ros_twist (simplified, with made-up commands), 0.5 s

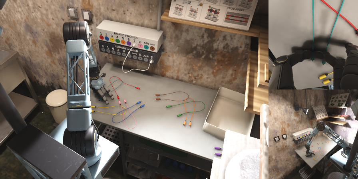R 575 360 8, 0 -4 -100, -10 -99 4, 4, tips 0 -16 157, 30 108 169, 0 11 159, -30 108 169. Base. Camera -249 -486 1239, 59 37 -72, 52 -85 -2

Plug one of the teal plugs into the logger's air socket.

twist: {linear: {x: 0.014, y: -0.001, z: 0.117}, angular: {x: 0.00, y: -0.01, z: 0.51}}
gripper: {position: 0.000}
thumb: {thumb_x: 0.000, thumb_y: -0.018, thumb_z: 0.013}
index: {index_x: 0.000, index_y: -0.023, index_z: 0.011}
middle: {middle_x: 0.000, middle_y: 0.026, middle_z: 0.023}
ring: {ring_x: 0.000, ring_y: -0.023, ring_z: 0.011}
cmd_vel: {linear: {x: 0.000, y: 0.000}, angular: {z: 0.000}}
